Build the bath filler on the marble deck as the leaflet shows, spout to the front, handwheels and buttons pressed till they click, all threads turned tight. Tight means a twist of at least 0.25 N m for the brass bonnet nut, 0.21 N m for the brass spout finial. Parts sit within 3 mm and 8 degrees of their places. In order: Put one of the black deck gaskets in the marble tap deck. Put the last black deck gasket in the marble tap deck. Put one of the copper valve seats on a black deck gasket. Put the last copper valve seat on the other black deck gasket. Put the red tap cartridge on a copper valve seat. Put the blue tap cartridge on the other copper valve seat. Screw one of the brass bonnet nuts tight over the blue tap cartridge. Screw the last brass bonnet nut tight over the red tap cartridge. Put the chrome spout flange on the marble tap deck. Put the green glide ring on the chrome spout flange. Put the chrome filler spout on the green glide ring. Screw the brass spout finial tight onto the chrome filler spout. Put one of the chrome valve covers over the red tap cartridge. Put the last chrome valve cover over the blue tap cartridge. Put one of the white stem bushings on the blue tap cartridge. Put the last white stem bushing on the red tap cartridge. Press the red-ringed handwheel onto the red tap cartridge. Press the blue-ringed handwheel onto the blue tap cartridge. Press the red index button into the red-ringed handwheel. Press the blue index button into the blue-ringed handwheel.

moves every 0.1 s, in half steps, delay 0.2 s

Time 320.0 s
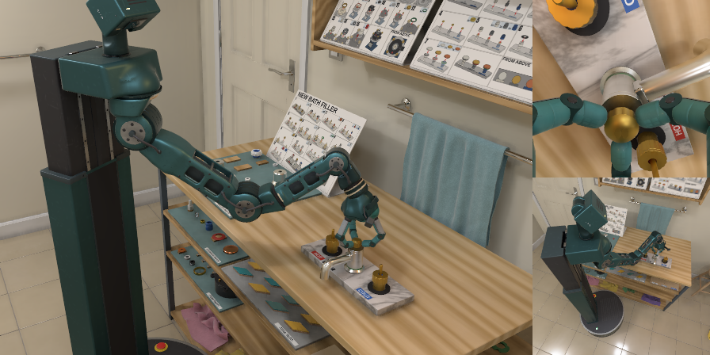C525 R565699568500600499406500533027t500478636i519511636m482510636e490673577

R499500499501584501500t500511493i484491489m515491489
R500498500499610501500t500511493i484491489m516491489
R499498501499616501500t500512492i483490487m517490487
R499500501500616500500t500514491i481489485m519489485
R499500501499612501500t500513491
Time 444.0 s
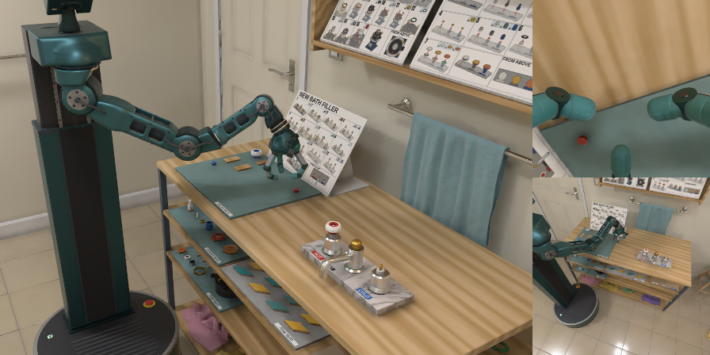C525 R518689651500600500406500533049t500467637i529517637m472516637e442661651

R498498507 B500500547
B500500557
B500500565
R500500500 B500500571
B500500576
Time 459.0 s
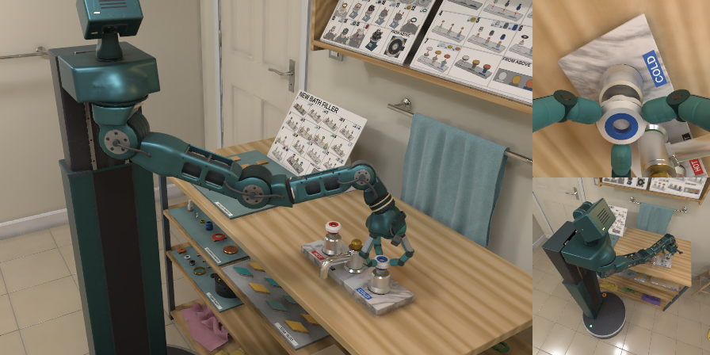C525 R578698546501600500410501544039t500472637i524514637m476514637e497652558

Rt500521486i474485479m526485479
R500520500
R500510500
R500502500
R499494499
R499492499
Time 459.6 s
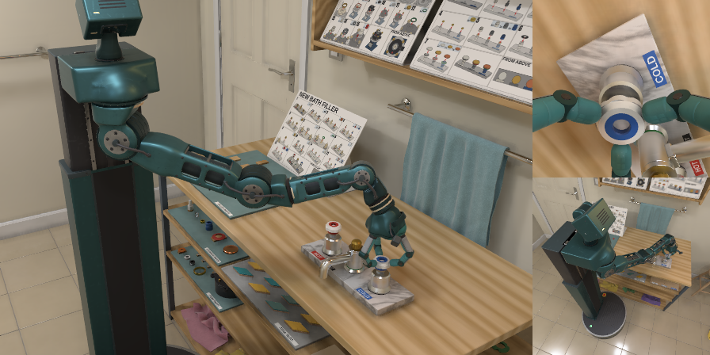C525 R578699546501600500410501544039t500472637i524514636m476514636e497652558

hold
hold
R499496499t500512493i484491490m516491490
R500500500t500501499i498499499m502499499
Rt500499500i501500500m499500500
Rt500498500i502501500m498501500
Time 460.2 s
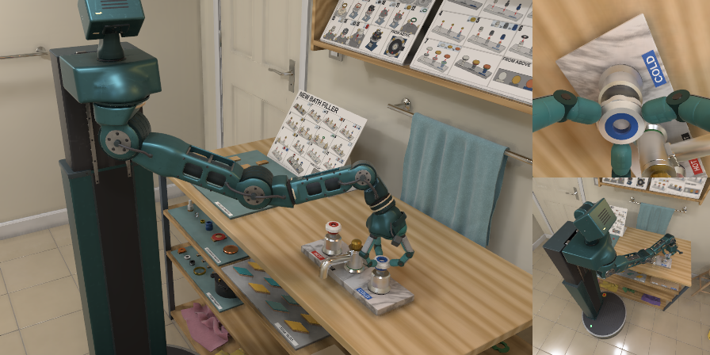C525 R578698546500600500410500544039t500472637i524514637m476514637e497652558

Rt500497500m498501500
Rt500495500i504502501m496502500
Ri503502500
R497500500
hold
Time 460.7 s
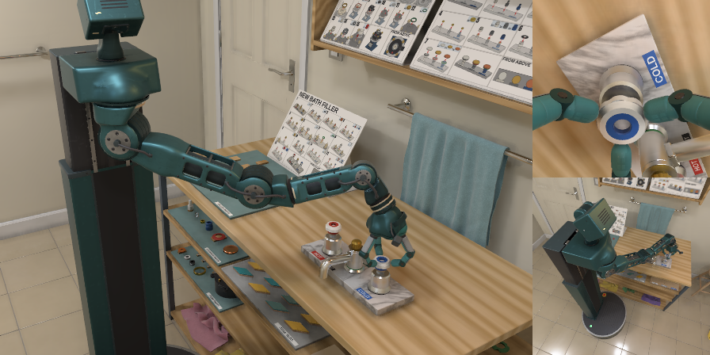C525 R578698546500600500410500544044t500469637i526515637m474515637e497652558

hold
R500486500t500503500i497499500m502499500
R500470503t500505500i495497500m504498500
R495454521500496500500t500505500
R489452544499492501500t500506500i495497500m505497500
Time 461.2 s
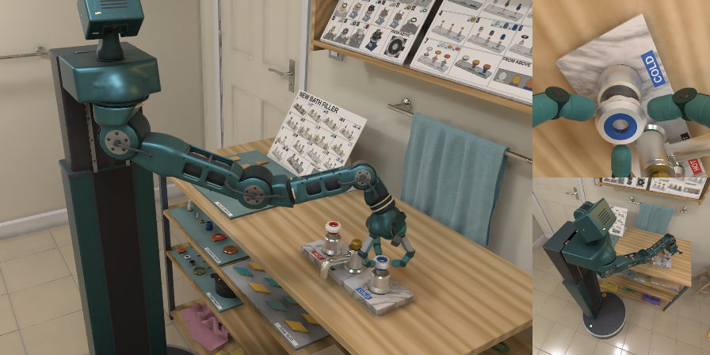C525 R577698545500600500410500544048t500467637i528516637m472516637e497652558

R484466570499486501500t500506500i495497500m505497500
R481486587500484500500t500501499i499499499m501499499
R479500589501482501500t500505497i493496496m507496496
R483500577501484501500t500500499i499499500m502499500
R487500553500490500500t500502499i495497498m505497498
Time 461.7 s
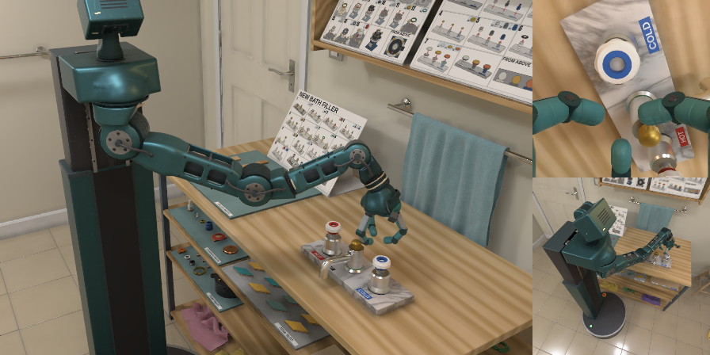C525 R575689558500600500407500536033t500476637i521512637m478512637e496654565

R491500531500494500500t500507496i489493493m511494493
R495500513t500500501i499499500m501499500
Ri504503503m496502503
hold
hold
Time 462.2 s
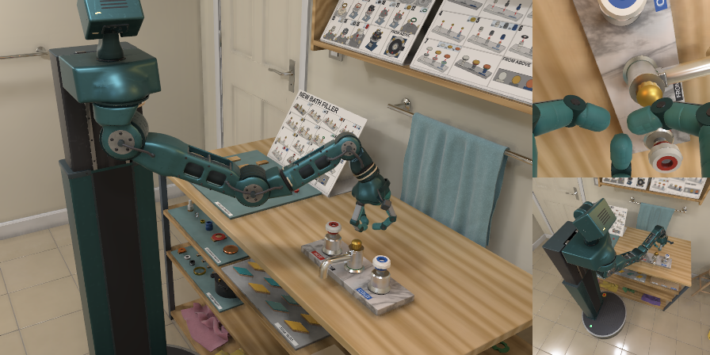C525 R572689571500600500404500528015t500481633i512507632m487507631e494658571

hold
B500500506
B500500516
B500500530
R500500503 B500500541
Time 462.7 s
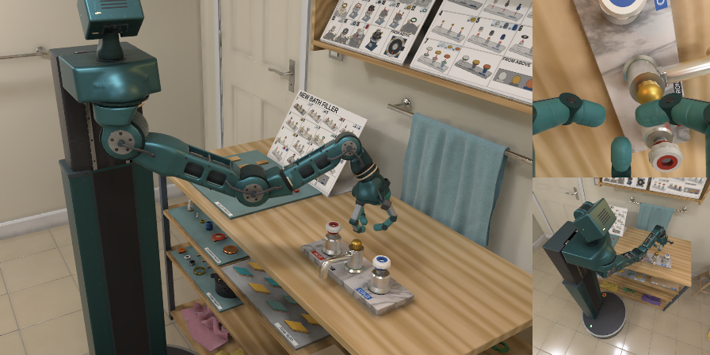C525 R572689571500600500404500528029t500477636i519511637m481511636e494657571

R500500506 B500500552
B500500561
B500500570
B500500575
B500500579
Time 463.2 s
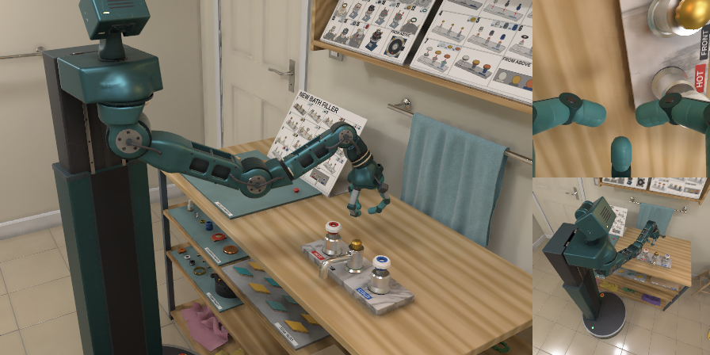C525 R571689598500600500401500513029t500477636i519511637m481511636e495657585

R499500501500498500500 B500500582
B500500583
B500500581
B500500578
B500500573
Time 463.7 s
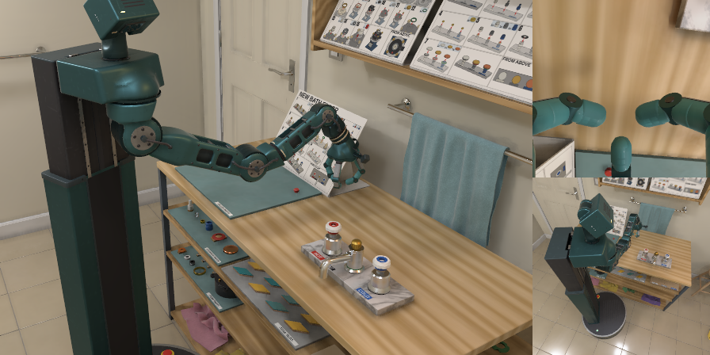C525 R560689643500600500401500484029t500477636i519511637m481511636e490657610

R501500499 B500500566
B500500557
B500500547
B500500537
R500498497 B500500525
